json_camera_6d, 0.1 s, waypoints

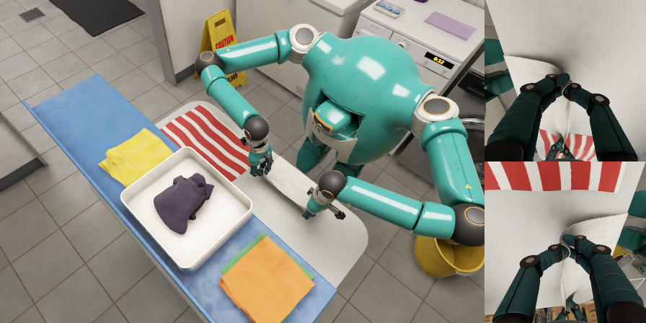R 68 37 1074, 11 56 82, 69 -64 34, 0, tips 0 -2 145, 12 4 147, -12 6 147. L 223 164 995, -4 45 89, -70 62 -35, 0, tips 0 0 144, 12 -1 146, -12 -5 148. Base. Camera 1809, 2 -55 -83
{"right": {"position": [0.068, 0.037, 1.074], "rotation": [-0.714, -0.526, 0.462, 0.691, -0.636, 0.343], "gripper": 0.000, "thumb": [0.000, -0.002, 0.145], "index": [0.012, 0.004, 0.147], "middle": [-0.012, 0.006, 0.147]}, "left": {"position": [0.223, 0.164, 0.995], "rotation": [0.714, 0.639, -0.286, -0.699, 0.624, -0.350], "gripper": 0.000, "thumb": [0.000, 0.000, 0.144], "index": [0.012, -0.001, 0.146], "middle": [-0.012, -0.005, 0.148]}, "base": [0.000, 0.000, 0.000]}

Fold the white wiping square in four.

{"right": {"position": [0.055, 0.049, 1.065], "rotation": [-0.715, -0.524, 0.463, 0.695, -0.604, 0.389], "gripper": 0.000, "thumb": [0.000, 0.029, 0.123], "index": [0.012, -0.023, 0.131], "middle": [-0.012, -0.021, 0.132]}, "left": {"position": [0.210, 0.176, 0.986], "rotation": [0.717, 0.637, -0.283, -0.692, 0.603, -0.397], "gripper": 0.000, "thumb": [0.000, -0.028, 0.124], "index": [0.012, 0.020, 0.132], "middle": [-0.012, 0.023, 0.131]}, "base": [0.000, 0.000, 0.000]}
